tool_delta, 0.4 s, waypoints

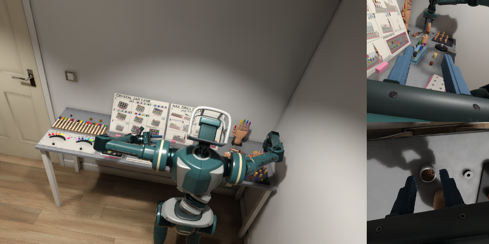R 855 1324 1349, 6 100 0, 6 0 -100, 35. L 32 1182 1243, 99 0 17, 17 -1 -99, 44. Base. Camera 1369, 10 63 77, 99 -16 0

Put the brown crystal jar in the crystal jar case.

R499499517500499500500 L500500500 B500500500
